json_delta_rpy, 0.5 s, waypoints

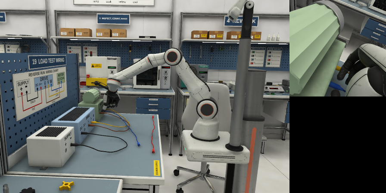R 735 -264 53, 29 1 -96, 4 -100 0, 14, tips 24 41 155, 25 90 157, 9 62 105, -14 57 93, -30 55 84. Base. Camera 357 1267 467, 6 -98 -19, -100 -6 2

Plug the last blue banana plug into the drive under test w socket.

{"arm": {"position": {"x": -56.9, "y": -1.9, "z": 41.1}, "rotation": {"roll": -0.3, "pitch": -0.1, "yaw": 0.0}, "grip": 0.07, "thumb": {"thumb_x": -0.3, "thumb_y": 4.1, "thumb_z": -0.3}, "index": {"index_x": 0.0, "index_y": -1.2, "index_z": -0.1}, "middle": {"middle_x": -0.3, "middle_y": -0.5, "middle_z": -0.1}, "ring": {"ring_x": -0.1, "ring_y": 0.0, "ring_z": -0.4}, "little": {"little_x": 0.3, "little_y": 0.1, "little_z": 0.0}}, "base": {"forward": -0.1, "left": 0.0, "turn_left": 0.0}}
